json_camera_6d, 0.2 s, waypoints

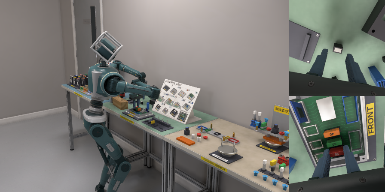R -68 91 2603, 1 96 29, -80 18 -57, 28. L -26 15 2845, 0 96 28, 74 19 -64, 39. Base. Camera 880, 0 -96 -28
{"right": {"position": [-0.068, 0.091, 2.603], "rotation": [0.597, 0.225, -0.770, -0.802, 0.176, -0.570], "gripper": 0.028}, "left": {"position": [-0.026, 0.015, 2.845], "rotation": [0.670, -0.209, 0.712, 0.742, 0.189, -0.643], "gripper": 0.039}, "base": [0.000, 0.000, 0.000]}

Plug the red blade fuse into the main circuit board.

{"right": {"position": [-0.068, 0.101, 2.606], "rotation": [0.597, 0.225, -0.770, -0.802, 0.173, -0.571], "gripper": 0.020}, "left": {"position": [-0.026, 0.016, 2.845], "rotation": [0.670, -0.208, 0.712, 0.742, 0.190, -0.643], "gripper": 0.039}, "base": [0.000, 0.000, 0.000]}
